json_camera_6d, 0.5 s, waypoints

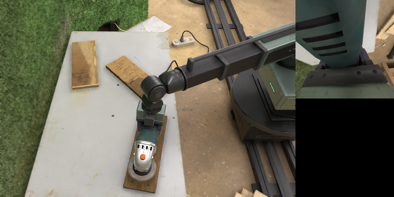R 7 107 929, -6 76 65, 98 15 -9, 60. Camera 1214, 2 -64 -77
{"arm": {"position": [0.007, 0.107, 0.929], "rotation": [0.165, -0.634, 0.755, 0.984, 0.152, -0.088], "gripper": 0.060}}

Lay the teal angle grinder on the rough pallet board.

{"arm": {"position": [0.006, 0.129, 0.956], "rotation": [0.172, -0.621, 0.765, 0.983, 0.161, -0.090], "gripper": 0.050}}
